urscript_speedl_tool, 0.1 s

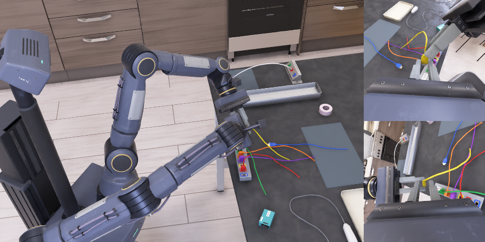R 138 1060 1043, 31 62 72, 36 62 -69, 22. L 136 1081 1075, 36 63 -69, -89 2 -45, 18. Camera 1204, -5 69 72, 100 7 0

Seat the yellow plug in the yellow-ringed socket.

speedl(in_tool([0.005, -0.004, 0.036, -0.01, -0.03, 0.01]), a=5) # right
rq_move(203) # right
speedl(in_tool([0.000, 0.000, 0.000, 0.00, 0.00, 0.00]), a=5) # left
rq_move(255) # left
